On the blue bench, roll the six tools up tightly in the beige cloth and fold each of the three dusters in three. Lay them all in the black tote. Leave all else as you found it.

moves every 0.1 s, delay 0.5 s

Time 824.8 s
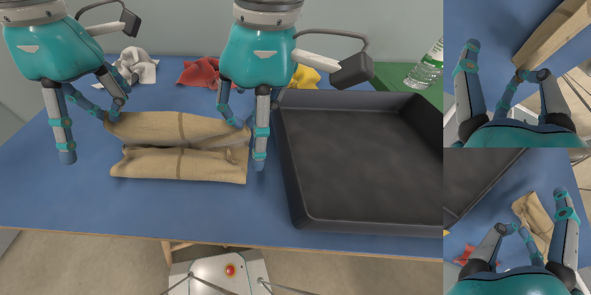C551 R511544296500600500400500495000t500499622i575500622m500512622r416500618e582484307 L454543300500600500600500493000t500512622i576500622m500500622r415500618e388472276 E491552

R500500496500501500500 L499500496500499500500
hold
R501499499 L500499499
hold
hold
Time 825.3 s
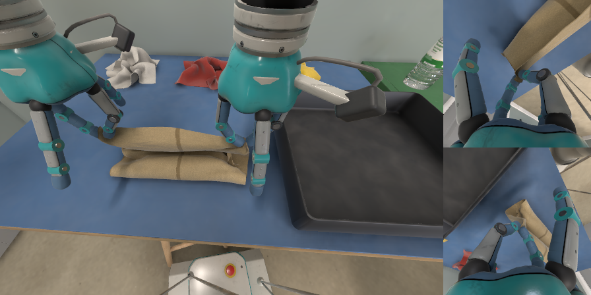C551 R511546290500600500400500498000t500499622i575500622m500512622r416500618e580486307 L454545294499600500600501497000t500512622i576500622m500500622r415500618e387474275 E491552

R501500497 L500500497
R501502495500501500500 L500502495500499500500
R500504492500502500500 L499504492500498500500
R500505490501502500500 L499505490500498500500
R500506490501502500500 L499506489500498500500
R500507490500503500500e497504499 L499506490500498500500
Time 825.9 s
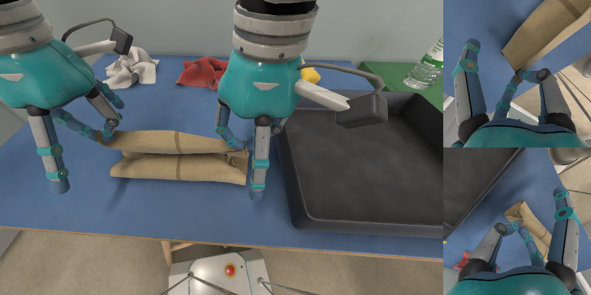C551 R511547289500600500400500499000t500499622i575500622m500512622r416500618e580486307 L454545293500600500600500497000t500512622i576500622m500500622r415500618e387474274 E491552

R500508491 L499507491500497500500
R500508492500502500500 L499508492500497500500
R501509492500503500500 L500509492500497500500
R501510493500504500500 L500510493500497500500
R500510494500504500500 L500510494500496500500
